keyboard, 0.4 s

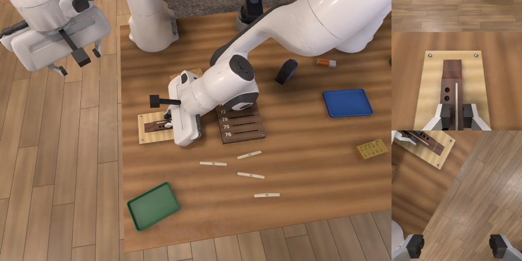R -290 433 372, 6 99 -15, -77 -5 -64, 80. L -93 611 300, -69 72 -10, -15 0 99, 14. Camera 647, -2 92 39, 100 2 0

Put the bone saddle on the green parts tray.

L> x14
